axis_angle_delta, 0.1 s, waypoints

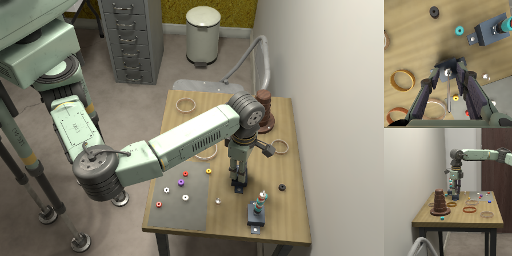R 749 139 50, 8 0 -100, 9 -100 0, 36. Base. Camera 911 -391 875, -34 54 -77, 84 54 1

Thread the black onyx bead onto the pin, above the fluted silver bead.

position: 2.2 0.3 1.7
base: 0.0 0.0 0.0
